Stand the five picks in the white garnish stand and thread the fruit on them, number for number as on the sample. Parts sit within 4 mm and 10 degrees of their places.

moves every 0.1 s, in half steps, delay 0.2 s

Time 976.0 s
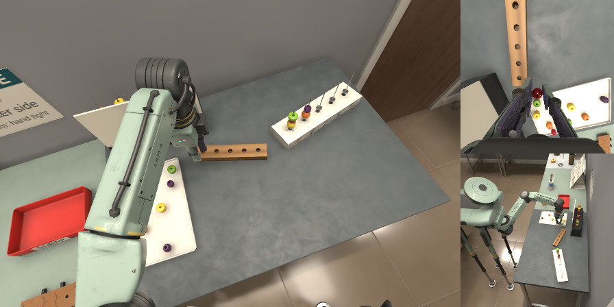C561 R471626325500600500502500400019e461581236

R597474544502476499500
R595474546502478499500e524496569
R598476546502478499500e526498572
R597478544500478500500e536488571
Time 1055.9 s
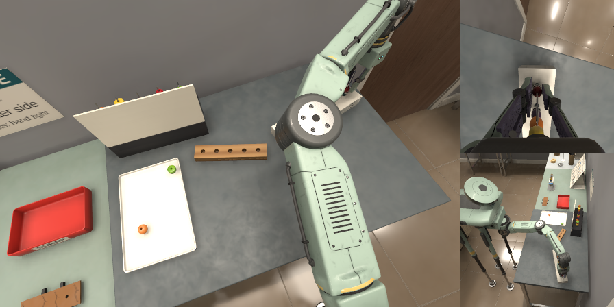C561 R581637383500600500556500417018e528587311

hold
hold
hold
hold
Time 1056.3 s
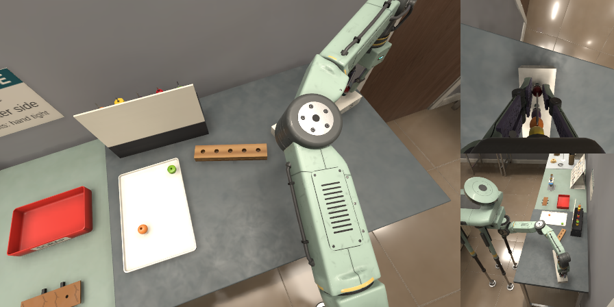C561 R581637383500600500556500417022e528587311

hold
R500496500
R500484500
R499466498
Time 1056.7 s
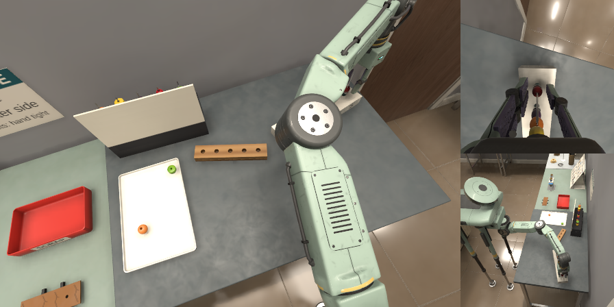C561 R581637383500600500556500417034e528587311

R488438495500502500500e502468490
R475418489500504500500e494456484
R448420478500504500500e465458477
R425436469500504500500e438464469
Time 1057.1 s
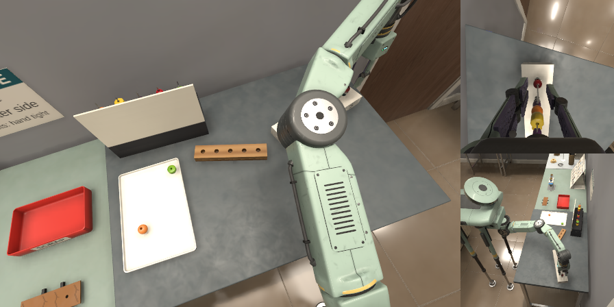C561 R580627382500600500555500417034e528584310

R408456462500504500500e417474463
R404474460500504500500e411484459
R400490458497504500500e412488454
R397498458497506500500e414492450
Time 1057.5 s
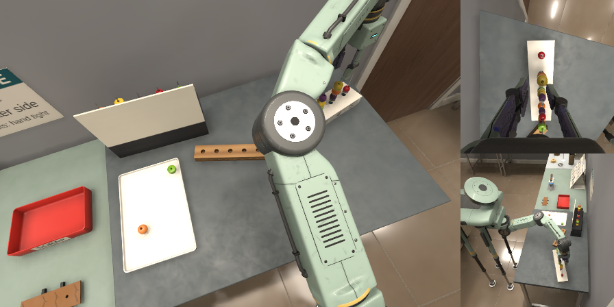C561 R564615375500600501553501415034e517576304

R396504456498506501500e416496445
R396510456498506501500e419502443
R398516455497506500500e423510442
R400518458499506498500e429514442
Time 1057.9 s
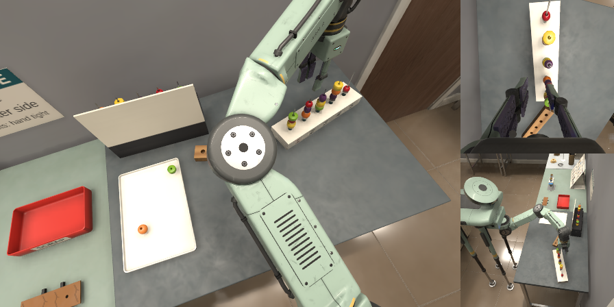C561 R543615366499600501549501413034e498574293

R400520458499506498500e433512439
R399522457498506501500
R399524457498506501500
R400524458498506501500e448520437
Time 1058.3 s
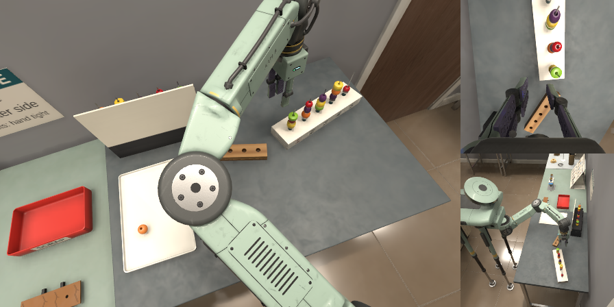C561 R522618358500600501545500411034e483576280

R399526457498506501500e452518436
R399526457498506501500e457518436
R401526460500504500500e461524441
R401526460500506500500e466522440
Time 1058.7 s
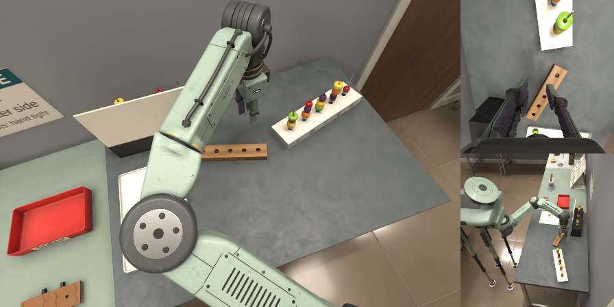C561 R501624349500600500541501409034e471580267

R400524458e470520442
R399526457498506501500e474520444
R403526459e478522448
R403528459500504500500e480520451
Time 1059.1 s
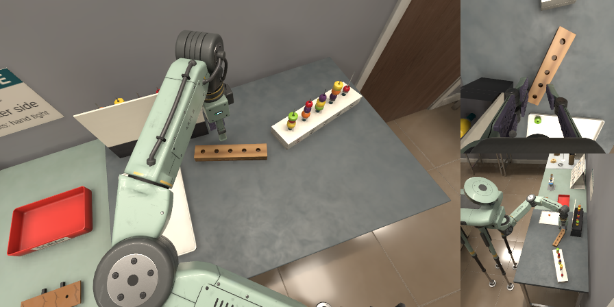C561 R480629340500600501538501408034e464585254

R400526458500504500500e483522454
R403526459500506500500e487520459
R406528462e489518462
R414528465498504501500e492518468
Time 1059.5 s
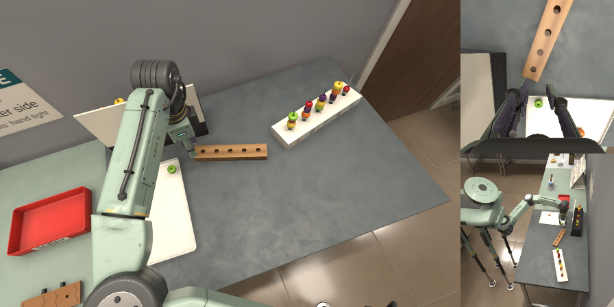C561 R459635331500600500535500406034e459590243

R434526471e493516480
R462520482e497510484
R481510493
hold
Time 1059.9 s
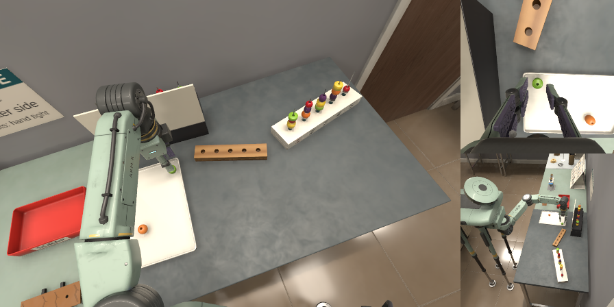C561 R443640324501600500532499405034e458594237

hold
hold
hold
R502512499500500500497
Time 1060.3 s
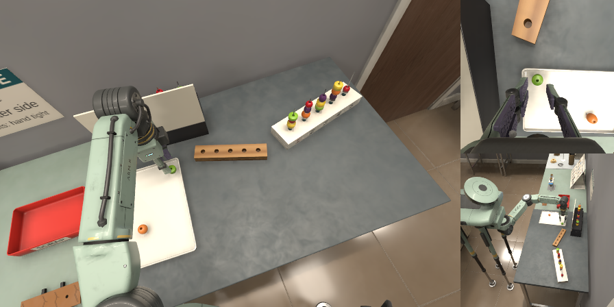C561 R442641324500600500532500405034e457594236

R502522499
R500534500
R500538500
R500532500
R500522500
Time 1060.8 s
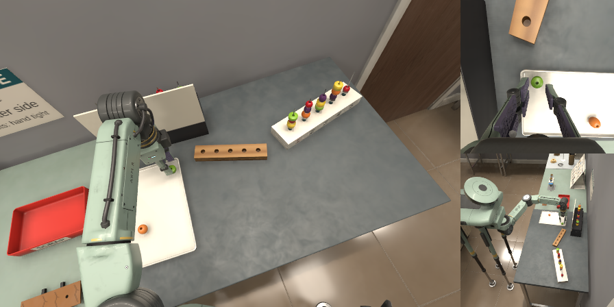C561 R442645324500600500532500405031e457596236

R500512500
hold
hold
hold
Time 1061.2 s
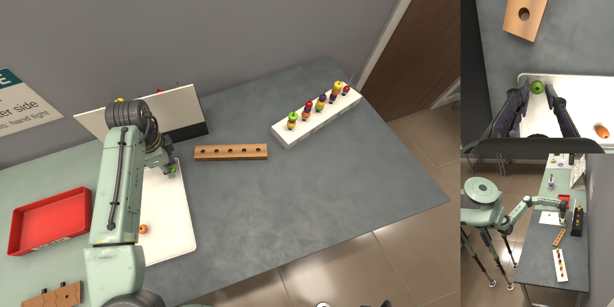C561 R442650324500600500532500405031e456599235

R500500500501500502490
hold
R500500500500500500500
hold
hold
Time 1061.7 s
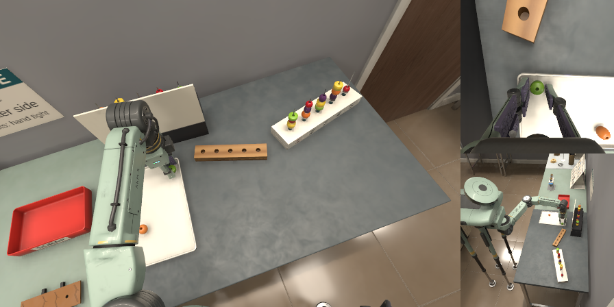C561 R442650324499600500532500405028e456599235

hold
R500492500500500500497
R500478500500500500497
R516464507e505474506
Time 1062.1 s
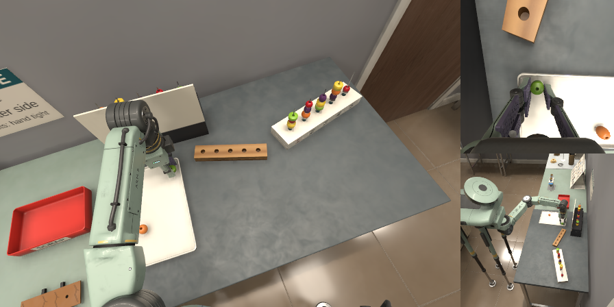C561 R442650324500600500532500405024e456599235

R547456518500498500500
R575456531500496500500
R590460539500496500500e510478534
R596464543500496500500e513474541
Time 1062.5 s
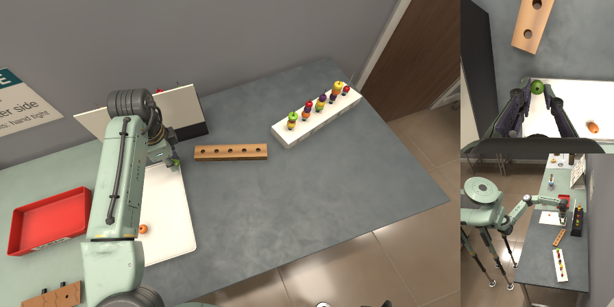C561 R448643326500600500533500406024e457595236

R600466542499496498500e516474547
R603468542499494498500e518476550
R600472542500494500500e521476553
R598472543502494499500e523478556
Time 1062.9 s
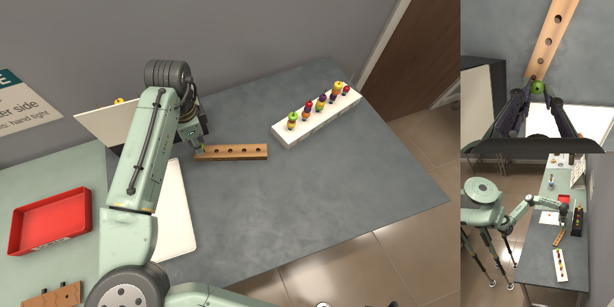C561 R469635335500600500536500407024e460590245

R601472543502494499500e527478558
R600472542500494500500e531478560
R601474543499494498500e537480566
R601474543500494497500e539482566
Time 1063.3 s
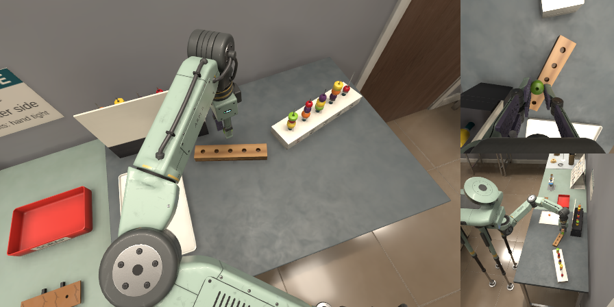C561 R489629344499600500541500409024e465585257

R600476542502494499500e544480562
R600474542500494500500e550478563
R601474543500494500500e554480562
R601474543502494499500e558484564
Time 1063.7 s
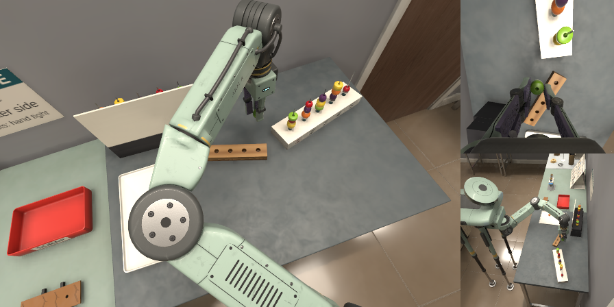C561 R511624353500600500545500410024e473581270

R603476542502494499500e563484560
R603476542500494500500
R604476544501494502500
R602478545503494500500e581490557
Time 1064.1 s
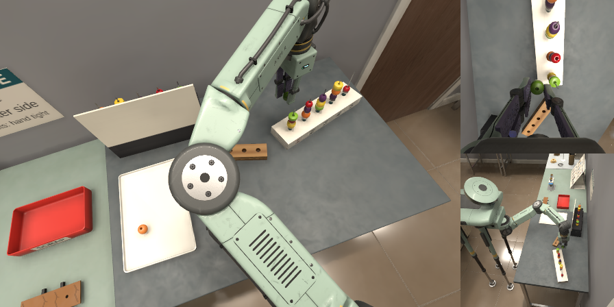C561 R532618362500600500549500413024e486577284

R601478543502494499500e586490553
R601478543502494499500e592494551
R600480542e597496547
R601484543501496502500e607500541
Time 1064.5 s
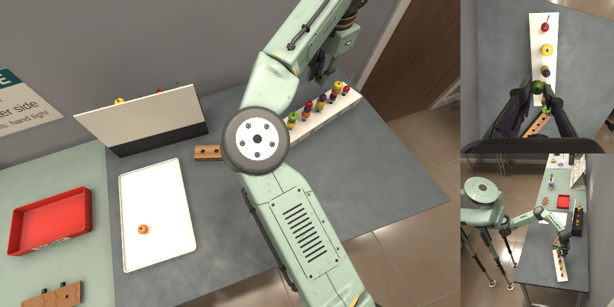C561 R554613371500600499552499415024e503575297

R600488542501496502500e612504537
R583496535502496499500e596508527
R555508525
R526510515
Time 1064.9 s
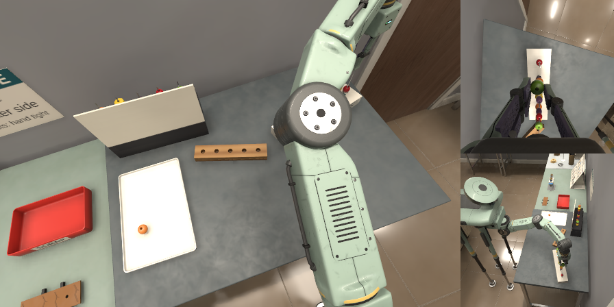C561 R575610379500600499555499416024e526575306

R508506506
hold
hold
R500500500
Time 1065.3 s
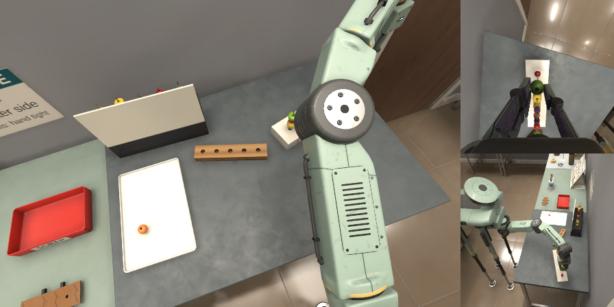C561 R580612382500600500556500417024e535577308

hold
hold
R497514497
R495528494
R495540494
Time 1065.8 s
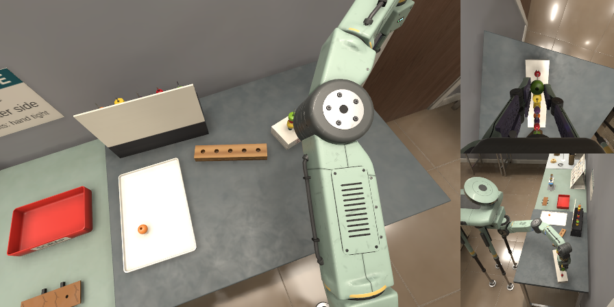C561 R580612382500600500556500417024e535576308

R497544497
R500550500
R500558500e481520505
R500556500e483516504
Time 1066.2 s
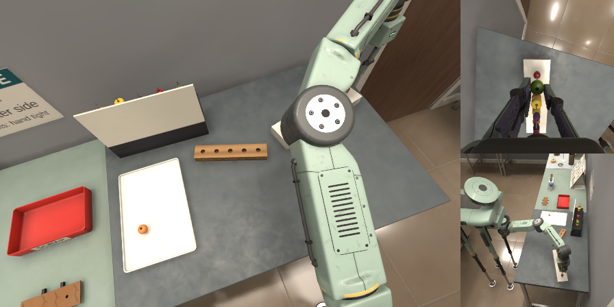C561 R579620381500600500556500417024e529579309

R497550500e485516504
R500538500
R500526500
R500512500
